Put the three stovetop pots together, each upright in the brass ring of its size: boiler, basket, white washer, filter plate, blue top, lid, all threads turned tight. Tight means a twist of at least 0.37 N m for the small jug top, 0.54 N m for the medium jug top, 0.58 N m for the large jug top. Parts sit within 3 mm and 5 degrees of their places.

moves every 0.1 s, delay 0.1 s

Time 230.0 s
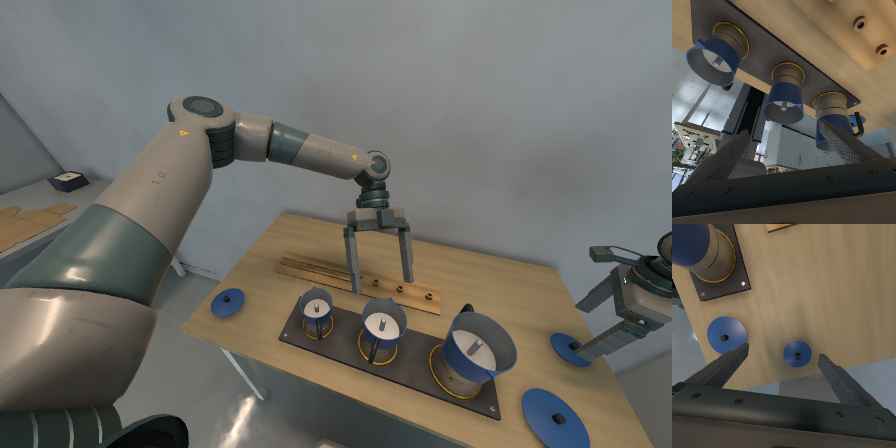C539 R642629312499600499560501580128e665558230 L524606327510574433590522537128e438529354

R529545505501477499500 L430515513512490511500e448479486
R518540503501485499500 L430516513512489510500e450482484
R508526502 L431518513512489510500e446491483
L431518513512488509500e441501482
R499503500 L431519512512488509500e438515482
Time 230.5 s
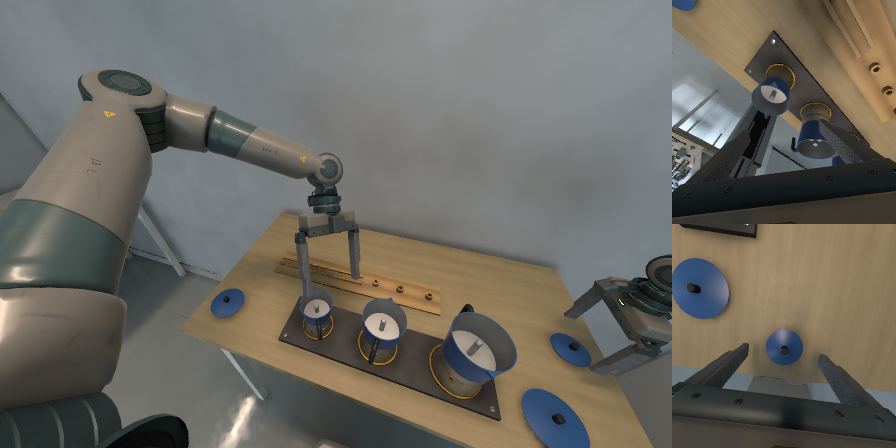C539 R654647314500600500532501595128e664563231 L496613332508585448579526555128e415521347

L431519513513488508500e436522479
L431521513513488508500e438524476
L433522513513488507500e438526472
L433523513512487507500e441527469
R499499500500499500500 L433523513512487507500e443532466
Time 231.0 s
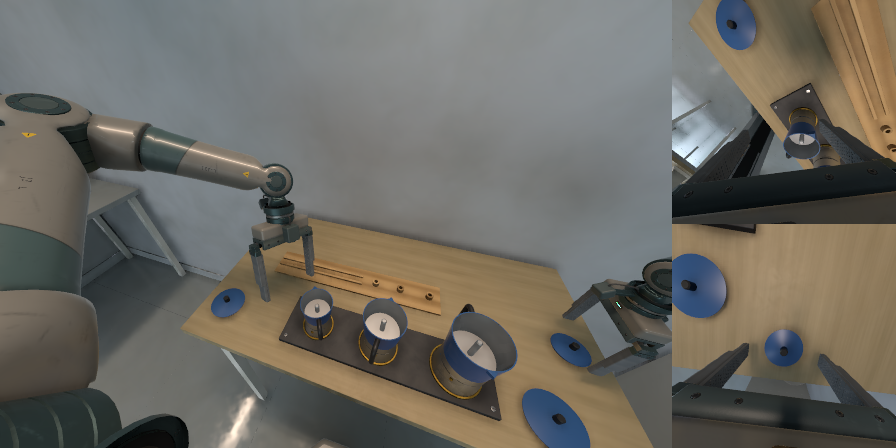C539 R655648314500600500532500595128e665564231 L468622338506594465565523572128e388528338

L433524513512487506500e445533462
L434525513513487506500
L435527512513487505500
L436528512513487504500e456531454
R500499499 L437530512512488504500
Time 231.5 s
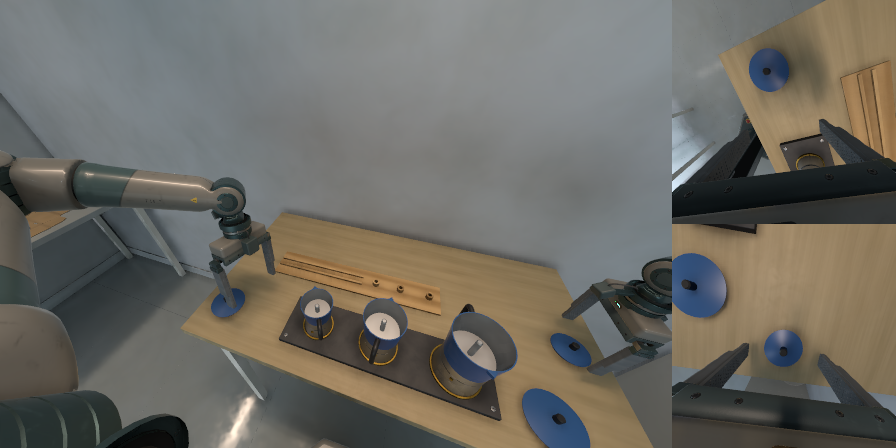C539 R655648314500600500531500595128e665564231 L441632344503599483548513587128e364541321

L440532511511488503500
L450532509509490503500
R500499499 L464530507507493502500
L480520504
L491510502503498501500
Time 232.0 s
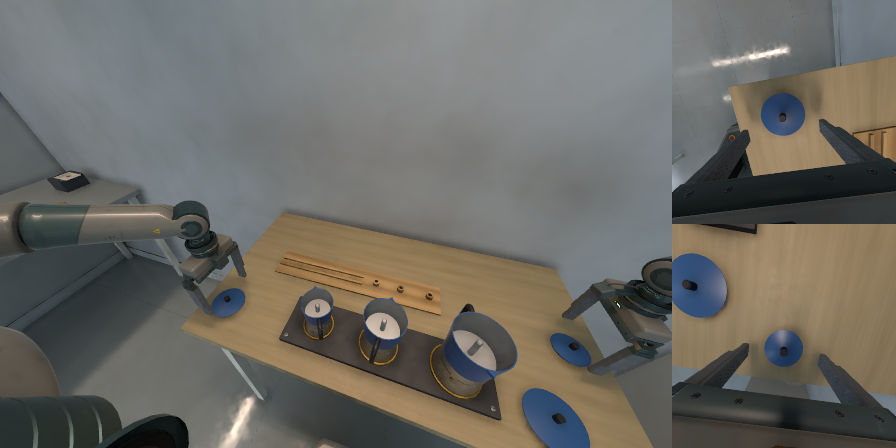C539 R655648314500600500531500595128e665564231 L418646349501600498533502594128e351552304

hold
hold
L500499498500500500500
hold
L500499499
